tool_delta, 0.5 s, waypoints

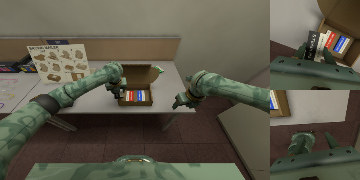R 252 443 238, 0 100 9, 99 -2 17, 67. L -108 462 354, -5 97 22, 98 1 18, 55. Base. Head 0 52. Camera 1343, 0 78 62, 100 0 0

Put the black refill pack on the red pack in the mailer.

R500500500500500500500 L517575556495500520499 B500500500
